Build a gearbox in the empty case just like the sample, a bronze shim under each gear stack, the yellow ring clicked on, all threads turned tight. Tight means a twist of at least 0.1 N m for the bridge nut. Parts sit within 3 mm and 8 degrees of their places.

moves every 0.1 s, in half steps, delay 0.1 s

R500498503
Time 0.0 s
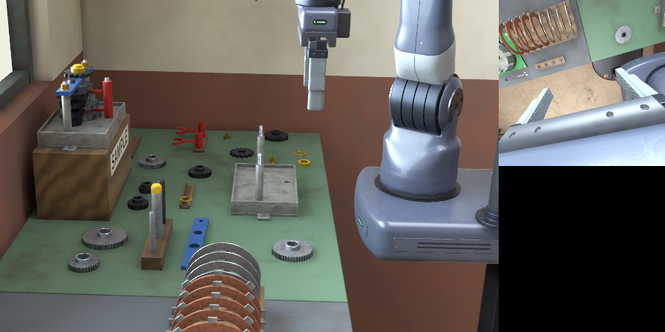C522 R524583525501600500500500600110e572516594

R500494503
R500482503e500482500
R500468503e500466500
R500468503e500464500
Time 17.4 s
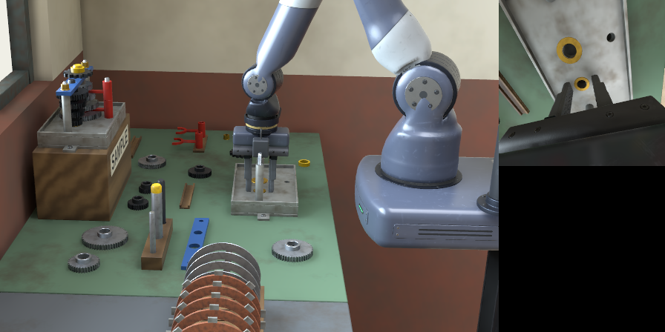C522 R507663631500600500600500498035e534524623

R465434486500500500504
R442438477
R426452469
R413464462
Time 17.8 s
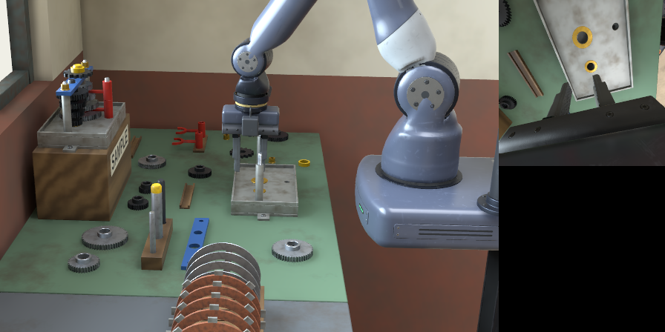C522 R500651628500600500600500498039e541519618

R408472459499500502504
R411480456
R413486452
R414490448
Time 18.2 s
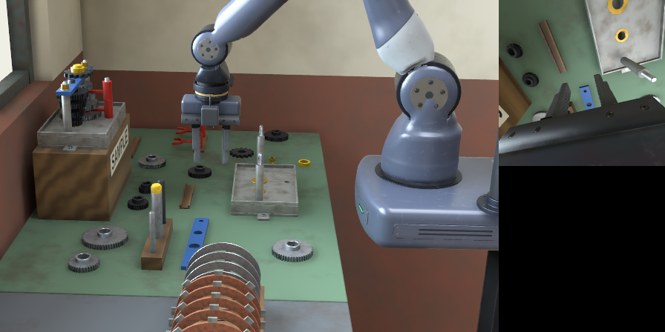C522 R480644619500600500600500498043e536521613

R416492445500500500504
R419494442
R420498437
R423504432
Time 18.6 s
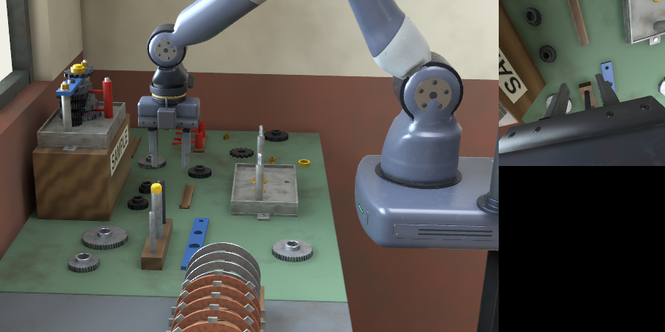C522 R461643607501600500600499498047e526528608

R429512432
R432524431
R438536436
R450552447
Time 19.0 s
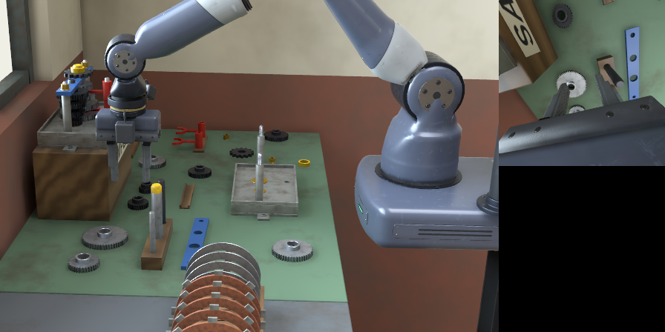C522 R445646592501600501600499498047e515539600

R463562462
R483554480
R495534494
R500514500
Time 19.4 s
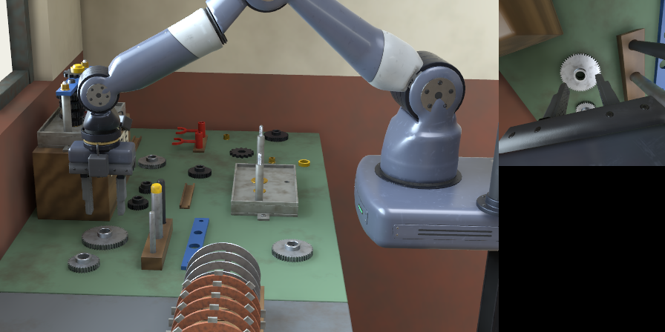C522 R437658583501600501600499498047e506552595

hold
hold
hold
hold
R500506503499500502497
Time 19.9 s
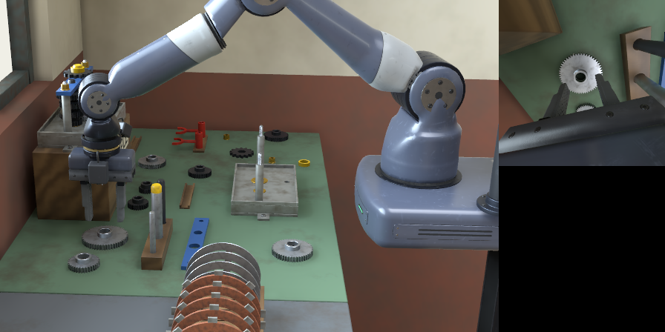C522 R436660583500600500600500498047e505553595

R500514503499498502491
R500526503500498500500
R499532502
R499526502
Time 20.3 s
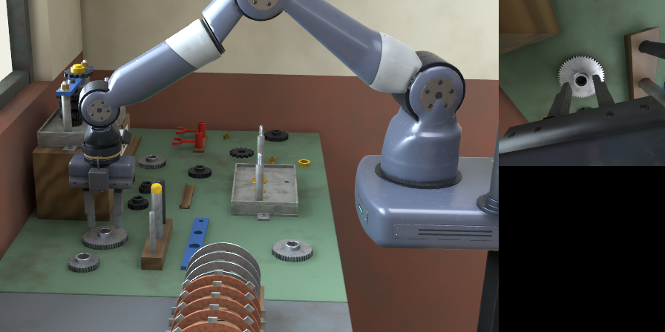C522 R436664583500600500600500499038e504555595

R502516501
hold
R503500502
R502498501500500500483
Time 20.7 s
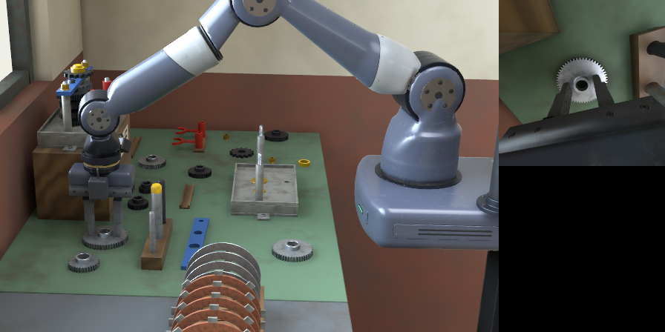C522 R436667583500600500600500499038e503557595

R502498501
hold
hold
hold
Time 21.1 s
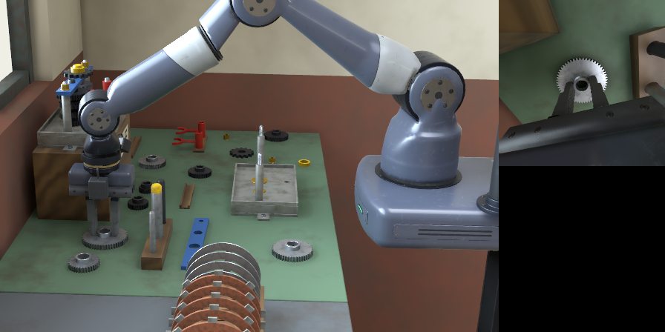C522 R436667583500600500600500499027e503557595

hold
R502484501
R503464502500500500490
R506430505
R512402511
R521392518
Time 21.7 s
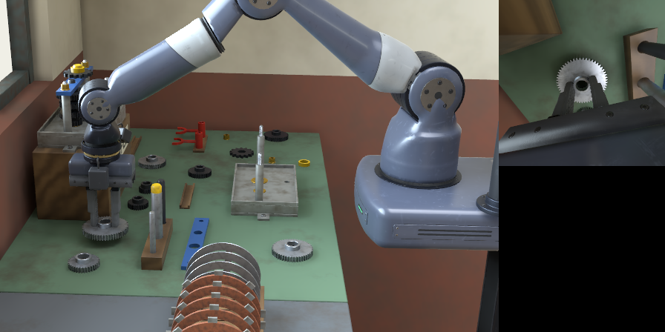C522 R436663584500600500600500499027e505553595

R534400531
R551416546
R567436558
R580462567
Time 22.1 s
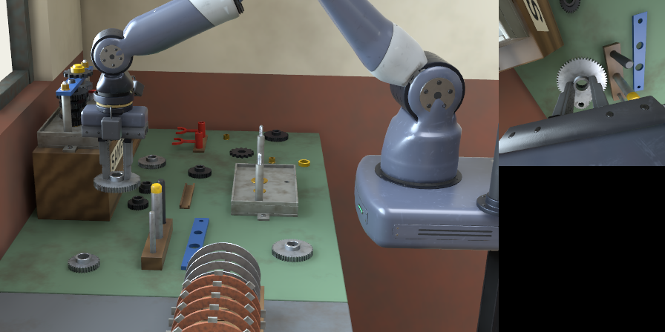C522 R443640590500600500600500499027e516538599

R584484571
R586496575
R585498574
R586500575
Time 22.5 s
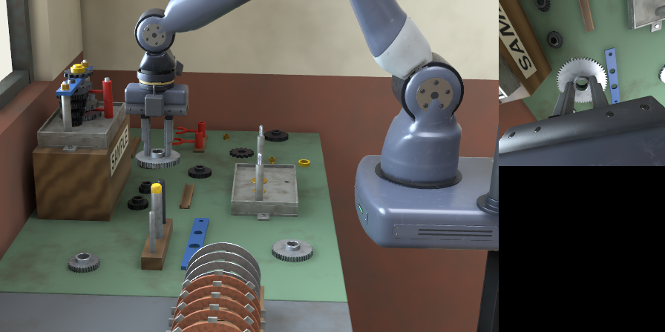C522 R461635605500600500600500499027e529526607

R586502575
R588504573
R586508572
R584514571
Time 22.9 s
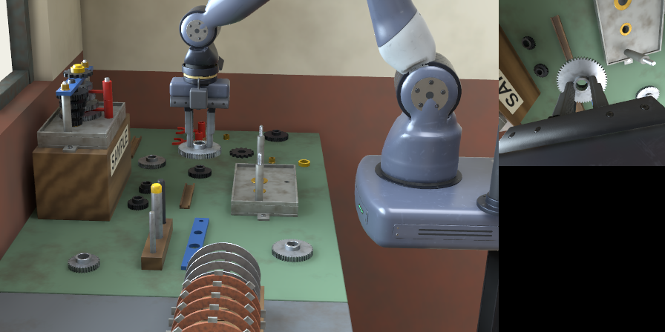C522 R480636621500600500600500499027e541519613

R583520572
R578532569
R573544562
R560562550
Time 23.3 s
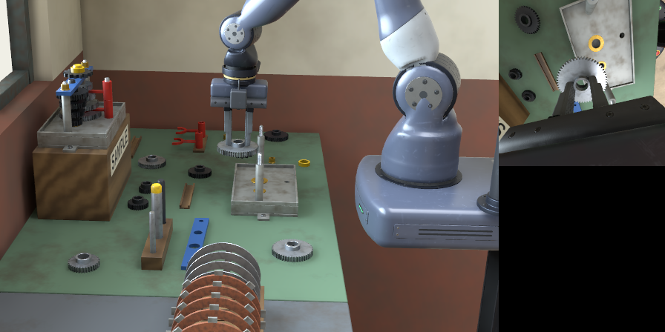C522 R498641636499600500600501499027e548516620

R544572538
R524562521
R508540509
R502518501
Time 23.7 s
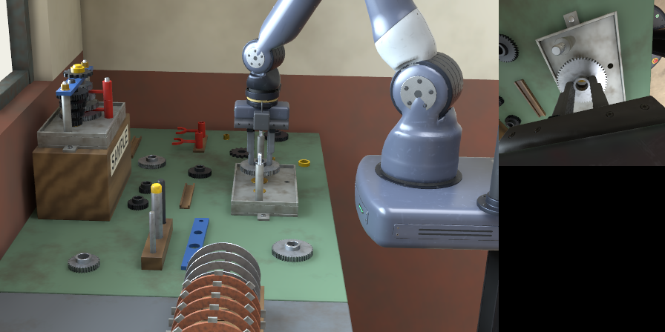C522 R507655645500600500600500499027e541521628

R500504500500502500500
hold
hold
R501500498500494500500
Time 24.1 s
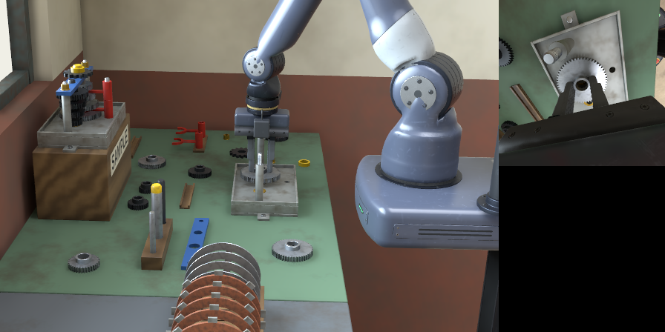C522 R508658645500600500600500498027e539522630

R500506500500490500500
R500508500
R500506500
hold
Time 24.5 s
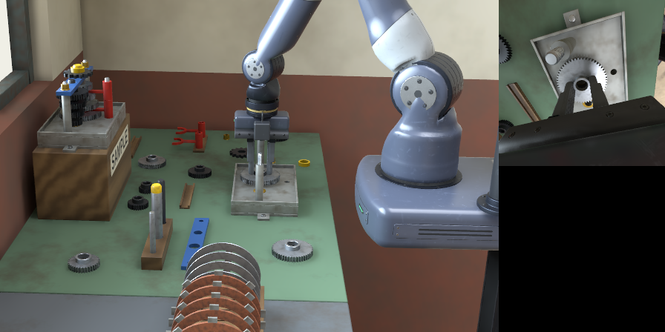C522 R507660645500600500600500502027e538523630

hold
hold
R502500501500500500510
R502500501500500500509
hold
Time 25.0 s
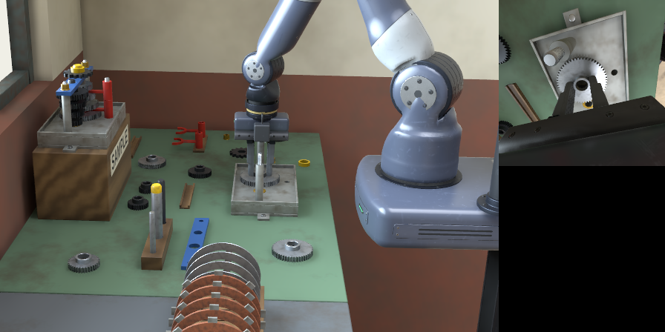C522 R507661645500600500600500502029e537524630

hold
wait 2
R501486498500498500500
R498474499500494500500
R481462498500478500500
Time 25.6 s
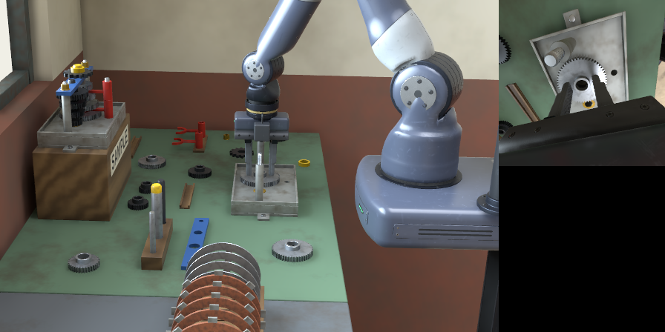C522 R507659645500600500600500503036e538523630

R460458497500458500503
R432468497500444500500
R412484497500436500500
R404498495500434500500
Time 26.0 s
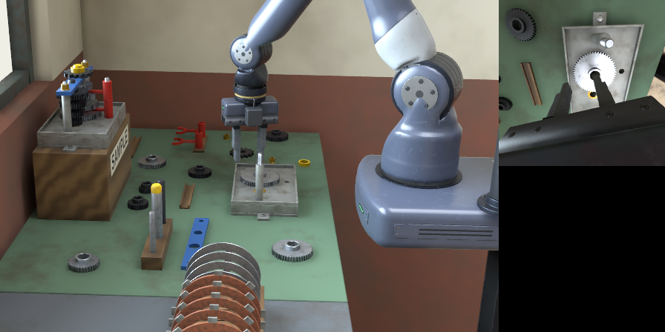C522 R499652645500600500595500531039e540521627

R402504494500432500504
R402510494500432500500
R402514494500432500500
R404516495500432500500
